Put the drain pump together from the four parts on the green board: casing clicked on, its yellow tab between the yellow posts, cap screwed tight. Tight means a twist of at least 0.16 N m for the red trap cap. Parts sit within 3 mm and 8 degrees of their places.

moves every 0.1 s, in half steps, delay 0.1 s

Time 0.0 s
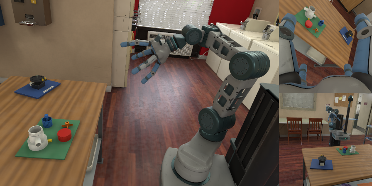C529 R503573448417555495497504600160t500407658i593500658m500593658r407500658e600548406

hold
B500500497
B500500490
B500500479
B500500469
B500500460
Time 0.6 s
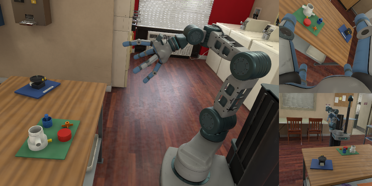C529 R507573452417555499502504600160t500407658i593500658m500593658r407500658e601548405

R501500502 B500500451
B500500443
B500500437
R502500499 B500500432
B500500427
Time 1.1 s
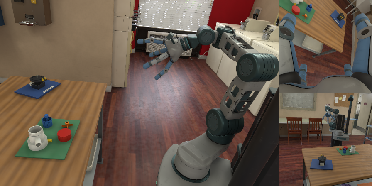C529 R524573467418555518524504597160t500407658i593500658m500593658r407500658e606548401

B500500423
B500500421
B500500420
B500500420
B500500422
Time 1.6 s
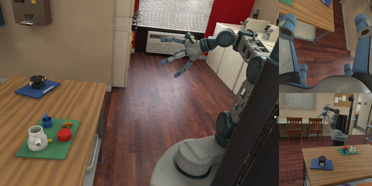C529 R552573481427555541551504586160t500407658i593500658m500593658r407500658e610548394

B500500425
B500500429
B500500435
B500500442
B500500450
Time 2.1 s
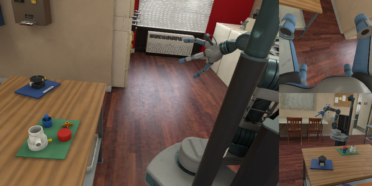C529 R577573486439555557570504571160t500407658i593500658m500593658r407500658e612548388

B500500458
R498500501 B500500467
B500500477
B500500487
R498500501 B502500495
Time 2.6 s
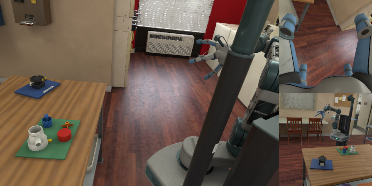C529 R590573486447555565579504561160t500407658i593500658m500593658r407500658e613548383

B508500493
B517500484
B528499473
R501500502 B538499464
B546498457
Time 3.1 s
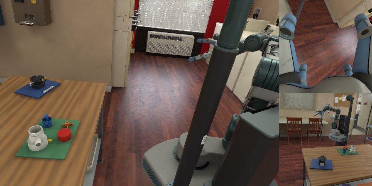C529 R593572495452555569584504555160t500407658i593500658m500593658r407500658e607548391

B553498449
B559497444
B563496440
B566496438
B567496438
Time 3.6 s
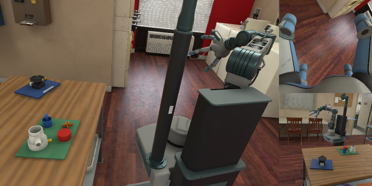C529 R603572518467555577593504537160t500407658i593500658m500593658r407500658e597548410

B566496439
B564496441
B560497446
B554497451
B547498456
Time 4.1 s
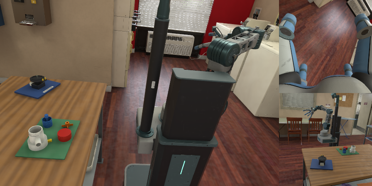C529 R620573544486555582599504514160t500407658i593500658m500593658r407500658e589548443

B538498464
B529499473
B519499483
R498500499 B509499494
B502499501
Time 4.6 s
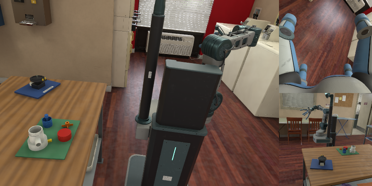C529 R628573553494555583600504505160t500407658i593500658m500593658r407500658e588548455

R499498498 B501499507
B504500513
B506500520
B507500526
R498500501 B509500533
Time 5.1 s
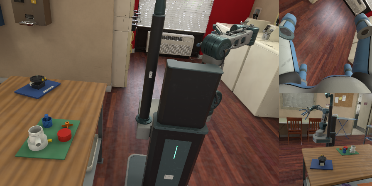C529 R624572558490555583599504510160t500407658i593500658m500593658r407500658e589548458

B511500539
B513500545
B514500550
B516500556
B517501562
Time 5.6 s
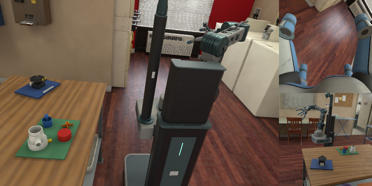C529 R610573573477555580597504525160t500407658i593500658m500593658r407500658e590548468

B519501567
R498500501 B520501571
B521501574
B522501579
B522502582
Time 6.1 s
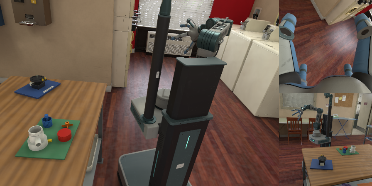C529 R582573592457555572587504548160t500407658i593500658m500593658r407500658e590548484

B523502585
B524502586
B525502586
B525502588
B525502588
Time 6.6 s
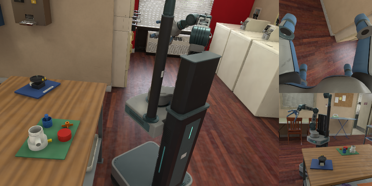C529 R543573604437555555568504573160t500407658i593500658m500593658r407500658e584548504

B525503588
B525503588
B524503585
B524503582
B523503580
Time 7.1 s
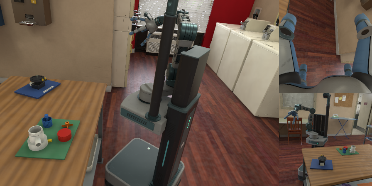C529 R496573603422555530538504592160t500407658i593500658m500593658r407500658e568548525

B523503577
B522502573
B521502569
B520502567
B518502564
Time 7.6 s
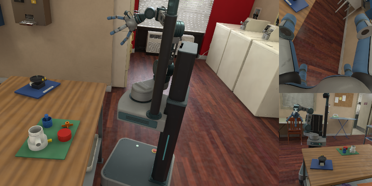C529 R461573591417555507511504599160t500407658i593500658m500593658r407500658e551548536

B517502558
B516502553
B514502548
B513502544
B511502539
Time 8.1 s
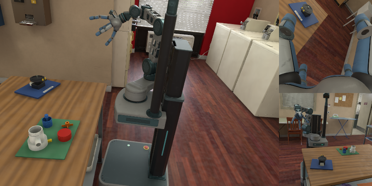C529 R439573576417555490490504599160t500407658i593500658m500593658r407500658e538548541

R501500502 B509501532
B508501526
B506501522
B504501516
B502501510
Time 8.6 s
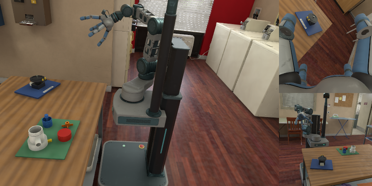C529 R430573568419555482482504598160t500407658i593500658m500593658r407500658e532548542

hold
hold
hold
R478508482496494499500t500508500i492500500m500492500r508500500 B500500500
R452518458491488498500t500512500i488500500m500488500r512500500
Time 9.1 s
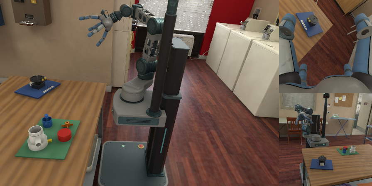C529 R429573567419555481480505598160t500407658i593500658m500593658r407500658e531548542

R429530436489482497500t500511500i489500500m500489500r511500500
R423536417489480497500t500511499i490500499m500490499r510500499
R422544400490478495500t500511500i489500500m500489500r511500500
R428552390489478493500t500511500i489500500m500489500r511500500
R438556385491478492500t500512500i489500500m500488500r511500500
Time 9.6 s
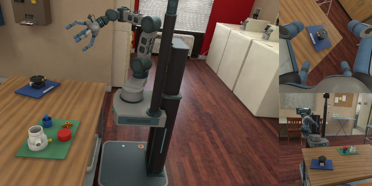C529 R410582546426555462464515592130t500427658i575500658m500575658r425500658e523548550

R451558383495478491500t500511500i489500500m500489500r511500500
R464562379499478490500t500511500i489500500m500489500r511500500
R474566376501478489500t500512500i489500500m500489500r511500500
R486568377503478491500t500512500i489500500m500489500r511500500
R497568378506478492500t500512500i488500500m500488500r512500500
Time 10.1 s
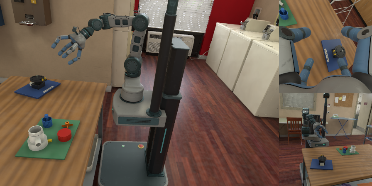C529 R400598515441561447448522583095t500445658i559500658m500559658r441500658e508547555

R508572379508478493500t500512500i488500500m500488500r512500500
R519574382510476493500t500512500i488500500m500488500r512500500
R530576385513476494500t500513500i487500500m500487500r513500500
R540576388513476496500t500513500i487500500m500487500r513500500
R550578393516474499500t500506500i487500500m500487500r513500500
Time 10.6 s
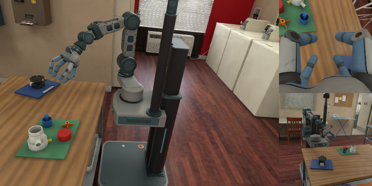C529 R405620481458570442431518570054t500466658i540500658m500539658r461500658e488547553

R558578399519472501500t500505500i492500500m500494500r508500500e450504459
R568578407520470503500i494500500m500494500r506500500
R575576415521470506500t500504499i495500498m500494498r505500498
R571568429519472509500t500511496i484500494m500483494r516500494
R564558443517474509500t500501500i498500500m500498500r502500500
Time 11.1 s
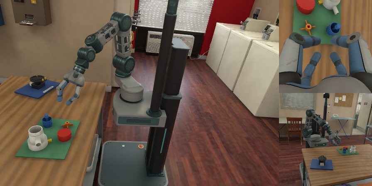C529 R422640457471579446415504552033t500474657i527500656m500526656r473500656e477548541

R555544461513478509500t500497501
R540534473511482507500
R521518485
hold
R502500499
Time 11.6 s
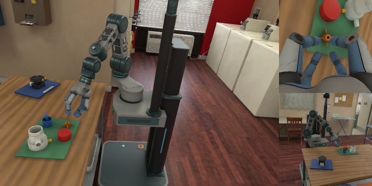C529 R431648451473582449409496541037t500471657i528500657m500528657r472500657e474549535

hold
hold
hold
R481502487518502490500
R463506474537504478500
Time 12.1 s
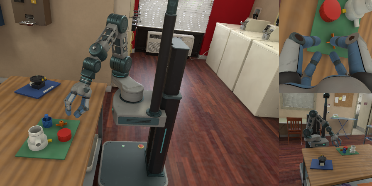C529 R430648450475584452409496542038t500471657i528500658m500528658r472500658e473549533

R454512464550504471500
R457514467555506469500
R459516468554506471500
R464522471547506476500
R478530482529504485500
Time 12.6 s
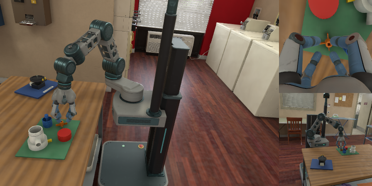C529 R421651444496600492410500544038t500471657i528500658m500528658r472500658e456556511

R492532494t500505500i495500500m500495500r505500500
R500524500
R501516502t500505500i495500500m500495500r505500500
Rt500505500i495500500m500495500r505500500
Rt500505500i495500500m500495500r505500500
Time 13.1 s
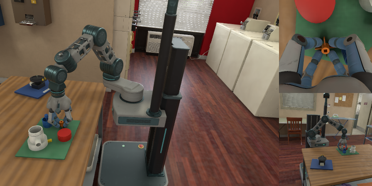C529 R419658443500600500411500546028t500477657i523500658m500523658r477500658e449561500

Rt500505500i495500500m500495500r505500500
Rt500505500i495500500m500495500r505500500
Rt500505500i495500500m500495500r505500500
Rt500503500i494500500m500494500r506500500
Rt500504497i493500496m500493496r507500496
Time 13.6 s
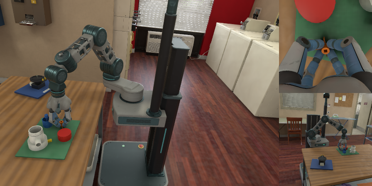C529 R419657443500600500411500545016t500483658i518500658m500518658r483500658e449561500

Rt500512493i482500489m500482489r518500489
Rt500518489i473500482m500473482r527500482
R500494500t500519489i471500481m500471481r529500481
R500480500i472500482m500472482r528500482
R499464502497502503500t500518490
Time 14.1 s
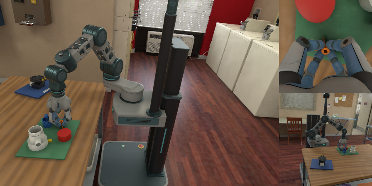C529 R419657443500600500411500545012t500485656i516500657m500516657r485500657e450561500

R495450510489504505500
R483436528481508512500
R467426550468512520500
R454428568460516527500
R447436581457518532500
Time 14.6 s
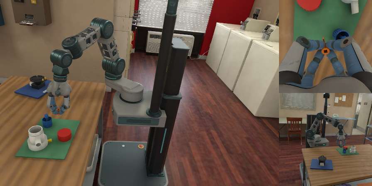C529 R414641449488598483414499552012t500485656i516500657m500516657r485500657e456554515

R442446586462520534500
R437454590469522534500
R432460593479524527500
R429464596491528517500
R427468597500528508500
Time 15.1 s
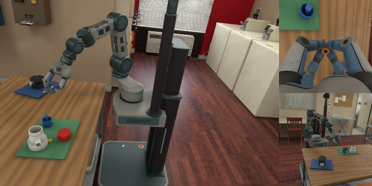C529 R395627475455582464430493571012t500485656i516500657m500516657r485500657e474548543

R425474598503528503500
R425478598505528496500
R425482598509528487500
R422486594514526477500
R421490592517524466500e410526479
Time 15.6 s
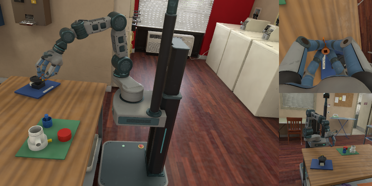C529 R375621501455587481448492585012t500485656i516500657m500516657r485500657e468549543

R423496592518522457500
R425502591517520453500
R428512582514518456500
R435522576511516461500
R451530560507512469500
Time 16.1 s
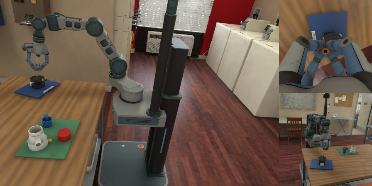C529 R357623525490599498462498592012t500485656i516500657m500516657r485500657e435561538

R466538539504508480500
R481536520503504489500
R492524507
R498514499
hold
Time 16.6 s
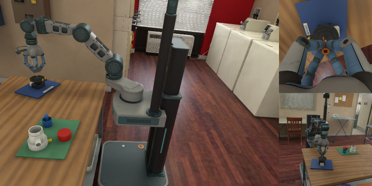C529 R353630531500600500465500594012t500485656i516500657m500516657r485500657e424568537

hold
hold
R499510498500504500500
R499520496500508500500
R499522498
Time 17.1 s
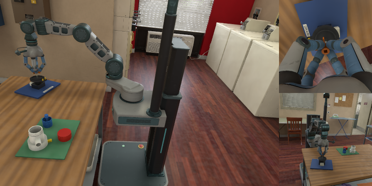C529 R353632530500600500467500594012t500485656i516500657m500516657r485500657e424568537

R500518500t500517491
R500516500
R499518498
R499518498
R500518500
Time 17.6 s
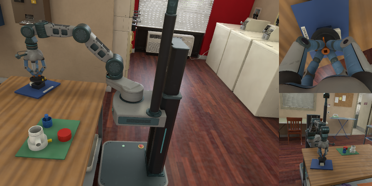C529 R352637530500600500468500595012t500485656i516500657m500516657r485500657e424568537

R501516502
R500514500
R500508500
R500506500
hold
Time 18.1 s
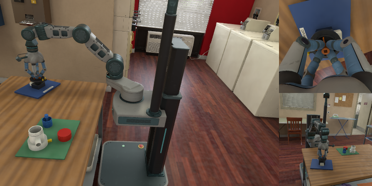C529 R352640530500600500468500595012t500485656i516500657m500516657r485500657e424569537

hold
Rt500513493i478500487m500478487r522500487
Rt500504498i492500496m500492496r508500496
R500500500500502500500t500499500i501500500m500501500r499500500
Rt500497500i503500500m500503500r497500500
Rt500495500i505500500m500505500r495500500
R500498500t500500499i500500499m500500499r500500499
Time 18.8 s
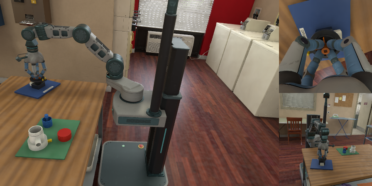C529 R352640530500600500469500595017t500482657i518500657m500518657r482500657e424569537

R500486500500498500500t500494500i506500500m500506500r493500500
R501472498t500482500i518500500m500518500r482500500
R508460485500496508500t500475501i525500500m500525500r475500500e525484499
R517454468497492518500m500521500r480500500
R534456440493486531500i512500500
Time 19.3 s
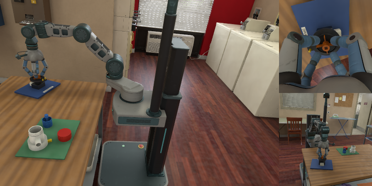C529 R353636529498600500468499595050t500465657i534500657m500534657r466500657e426567537

R548464415490482543500r495500500
R556474402485478548500t500499500
R560482399482476551500
R559490397481472547500
R559494391481468541500
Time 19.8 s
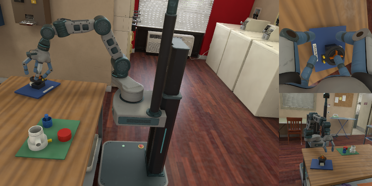C529 R365627505459590485452492587072t500455657i545500657m500546657r455500657e460552540

R558498387487466525500
R559500384495466512500
R559502382499464504500
R559504382501464502500
R557504383501464502500
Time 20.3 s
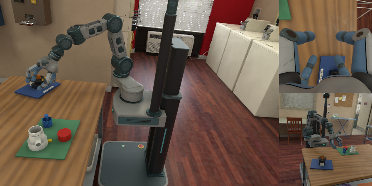C529 R380626474452580465429488570072t500455657i545500657m500546657r455500657e466550537

R557506383502466501500e489512462
R557506385502466501500
R558508387502468501500
R555510383502470501500
R556510385502474499500
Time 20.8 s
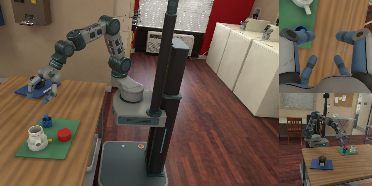C529 R395628443463581454412486545072t500455657i545500657m500546657r455500657e461553525

R551508397499478498500
R543508412499482498500
R534508431499488498500
R526504448498492499500
R515502473
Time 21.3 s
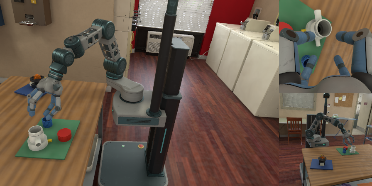C529 R407630419473582450406487530072t500455657i545500657m500546657r455500657e457555512

hold
hold
hold
hold
R494508485518498490500
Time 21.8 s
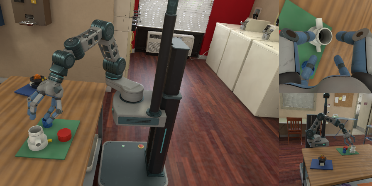C529 R408630417473581448405487529072t500455657i545500657m500546657r455500657e457555512

R491514469536500481500
R490520459549500475500
R491520463553500474500
R490524466555500473500
R492534465551500474500
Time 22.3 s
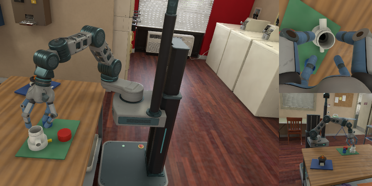C529 R406634412488596476404494526072t500455657i545500657m500546657r454500657e446562491

R498546478533500484500
R500552494
R501548502e495524489
R500540500500500500500t500505500i495500500m500495500r505500500
R502530499
